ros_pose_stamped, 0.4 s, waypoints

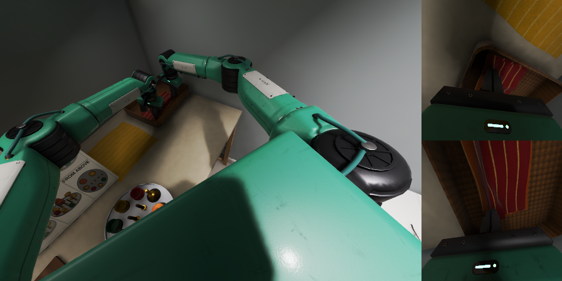R 822 -213 798, 11 7 -99, 84 52 13, 2. L 720 -63 798, 11 7 -99, 65 75 13, 2. Base. Head -32 57. Camera 117 -38 1359, 46 -29 -84, -53 -85 0
right_pose: {position: {x: 0.8220, y: -0.2134, z: 0.7978}, orientation: {x: 0.484, y: 0.873, z: 0.057, w: 0.030}}
right_gripper: {position: 0.0019}
left_pose: {position: {x: 0.7205, y: -0.0633, z: 0.7981}, orientation: {x: 0.351, y: 0.934, z: 0.052, w: 0.039}}
left_gripper: {position: 0.0018}
base: {forward: 0.0000, left: 0.0000, turn_left: 0.000}
head: {pan: -0.555, tilt: 0.996}

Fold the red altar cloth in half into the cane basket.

right_pose: {position: {x: 0.8189, y: -0.2149, z: 0.7926}, orientation: {x: 0.484, y: 0.873, z: 0.052, w: 0.030}}
right_gripper: {position: 0.0000}
left_pose: {position: {x: 0.7182, y: -0.0648, z: 0.7929}, orientation: {x: 0.351, y: 0.935, z: 0.048, w: 0.038}}
left_gripper: {position: 0.0000}
base: {forward: 0.0000, left: 0.0001, turn_left: 0.000}
